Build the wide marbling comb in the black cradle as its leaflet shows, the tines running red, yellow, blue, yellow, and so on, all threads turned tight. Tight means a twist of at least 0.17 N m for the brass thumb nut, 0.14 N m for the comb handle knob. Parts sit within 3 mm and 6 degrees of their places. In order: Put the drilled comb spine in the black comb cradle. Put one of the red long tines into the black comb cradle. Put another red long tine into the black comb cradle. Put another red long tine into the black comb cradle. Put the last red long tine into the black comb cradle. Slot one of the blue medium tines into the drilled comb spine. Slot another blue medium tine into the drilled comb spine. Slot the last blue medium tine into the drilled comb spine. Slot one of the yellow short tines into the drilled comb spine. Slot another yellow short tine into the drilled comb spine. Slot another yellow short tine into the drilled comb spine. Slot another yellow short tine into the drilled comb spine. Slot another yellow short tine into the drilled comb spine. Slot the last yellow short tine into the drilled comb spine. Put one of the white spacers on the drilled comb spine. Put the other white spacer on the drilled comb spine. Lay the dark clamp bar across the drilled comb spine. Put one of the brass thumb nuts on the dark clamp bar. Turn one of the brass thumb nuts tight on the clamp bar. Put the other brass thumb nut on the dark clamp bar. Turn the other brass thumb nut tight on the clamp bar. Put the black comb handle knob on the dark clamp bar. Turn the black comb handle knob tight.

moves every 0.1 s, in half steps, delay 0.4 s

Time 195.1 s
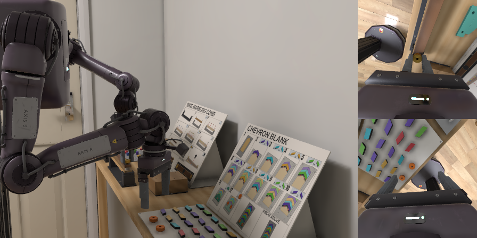C510 R486603545500600500458500409110e411566497 L453605657500600500595500531024e394503688

L498500499500616500500
L497500497500616500500
L497500497500618500500
L497500497500618500500
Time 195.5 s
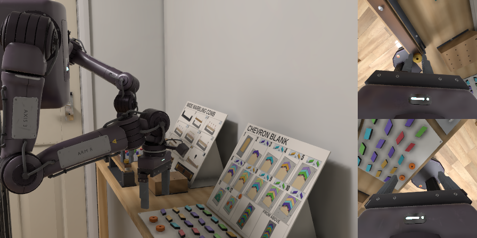C510 R486603545500600500458500409110e411566497 L453605657500600500584500446024e395503688

L497500497500616500500
L499500496500616500500
L499500496500616500500
L499500496500618500500
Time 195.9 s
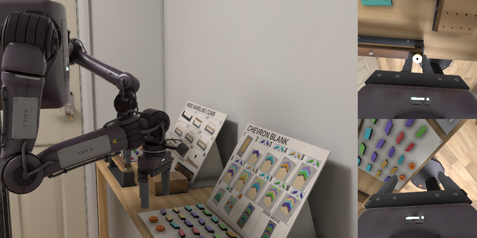C510 R486603545500600500458500409110e411566497 L453605657500600500509500400024e395503688

L497500497500616500500
L497500497500616500500
L497500497500590500510
L497500497500542500500
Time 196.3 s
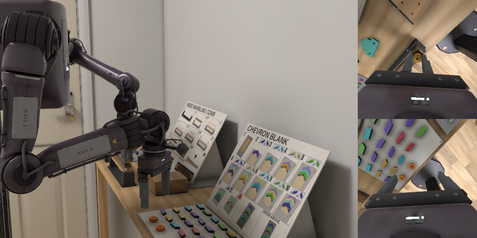C510 R486603545500600500458500409110e411566497 L453605657500600500428500431024e395503688

hold
hold
L500498498500500500500
hold
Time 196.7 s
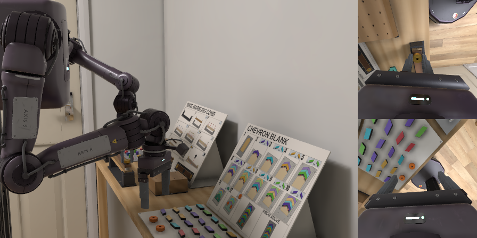C510 R486603545500600500458500409110e411566497 L453605657501600500400501498024e395502688

L502498500500474500500
L500498498500428500500
L498498499500400500500e502496501
L498498499500392500500
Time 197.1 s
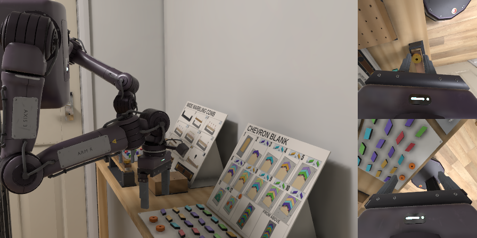C510 R486603545500600500458500409110e411566497 L453606657500600500400500499034e395502688

L500498498500390500500
L498498499500390500500
L500498498502390500500
L500498498502390500500
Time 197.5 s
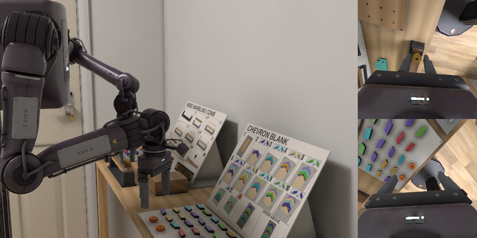C510 R486603545500600500458500409110e411566497 L453606657500600500423500437034e395502688

L499498496500390500500
L497498497500390500500
L498500499500390500500
L500498498500390500500
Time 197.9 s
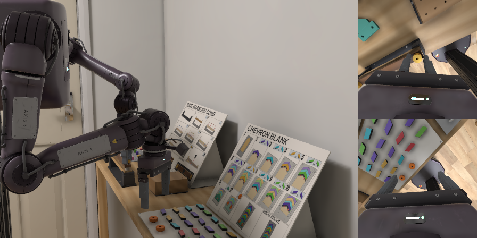C510 R486603545500600500458500409110e411566497 L453606657500600500497500400034e395503688

L500498498500390500500
L498498499502392500500
L498498499502392500500
L499498496500390500500
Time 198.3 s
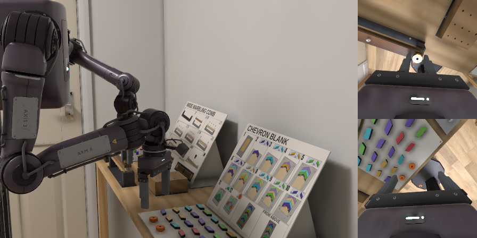C510 R486603545500600500458500409110e411566497 L453606657500600500580500440034e395503688

L499498496500390500500
L498498499500390500500
L498498499500390500500
L498498499500390500500
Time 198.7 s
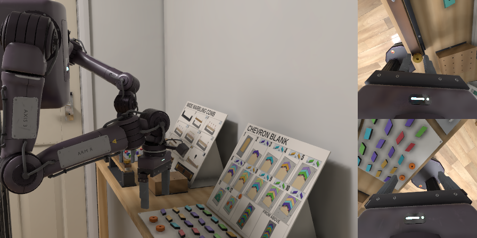C510 R486603545500600500458500409110e411566497 L453606657500600500598500520034e395503688

L498500499500390500500
L500498498502390500500
L500498498502390500500
L500498498500390500500
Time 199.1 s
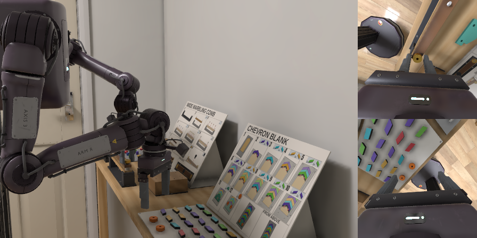C510 R486603545500600500458500409110e411566497 L453606657500600500550500587034e394503688

L498498499500390498500
L498498499500390498500
L500498498500416500467
L497498497500462500500
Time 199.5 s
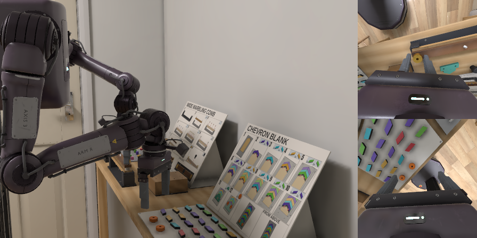C510 R486603545500600500458500409110e411566497 L453606657500600500467500595034e394504688

L500498498500492500500
hold
hold
hold
